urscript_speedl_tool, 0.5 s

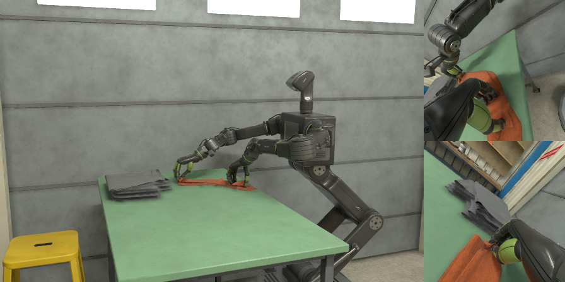R -154 485 1894, -30 95 -8, -92 -31 -24, 0, tips 13 47 121, 22 56 126, 3 57 126, -12 49 122, -28 51 109. L 130 491 1835, -3 100 2, 72 4 -70, 49, tips 15 -14 125, 21 -77 126, 4 -78 125, -13 -73 122, -27 -75 109. Base. Camera 1329, 0 16 99, 100 0 0

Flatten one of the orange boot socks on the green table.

speedl(in_tool([0.027, -0.023, -0.020, 0.08, -0.02, 0.08]), a=5) # right
rq_move(255) # right
set_thumb([0.000, 0.000, 0.000]) # right
set_index([0.000, 0.000, 0.000]) # right
set_middle([0.000, 0.000, 0.000]) # right
set_ring([0.000, 0.000, 0.000]) # right
set_little([0.000, 0.000, 0.000]) # right
speedl(in_tool([0.000, 0.000, 0.000, 0.00, 0.00, 0.00]), a=5) # left
rq_move(135) # left
set_thumb([0.000, 0.000, 0.000]) # left
set_index([0.000, 0.000, 0.000]) # left
set_middle([0.000, 0.002, 0.000]) # left
set_ring([0.000, 0.000, 0.000]) # left
set_little([0.000, 0.000, 0.000]) # left
set_base([0.000, 0.000, 0.000])
